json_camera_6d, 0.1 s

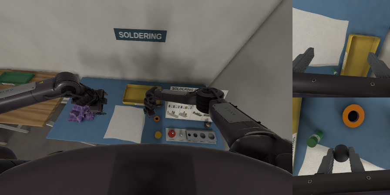R 24 143 811, -1 53 85, 33 80 -50, 29. L -258 40 608, 0 22 98, 0 -98 22, 110. Base. Head 0 57. Camera 841, 0 -54 -84
{"right": {"position": [0.024, 0.143, 0.811], "rotation": [0.945, -0.272, 0.182, 0.327, 0.801, -0.501], "gripper": 0.029}, "left": {"position": [-0.258, 0.040, 0.608], "rotation": [-1.000, 0.001, -0.002, -0.001, -0.976, 0.216], "gripper": 0.110}, "base": [0.000, 0.000, 0.000], "head": [0.001, 1.000]}

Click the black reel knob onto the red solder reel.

{"right": {"position": [0.054, 0.148, 0.778], "rotation": [0.913, -0.343, 0.221, 0.408, 0.767, -0.494], "gripper": 0.000}, "left": {"position": [-0.258, 0.040, 0.608], "rotation": [-1.000, 0.001, -0.002, -0.002, -0.976, 0.216], "gripper": 0.110}, "base": [0.000, 0.000, 0.000], "head": [0.001, 1.000]}
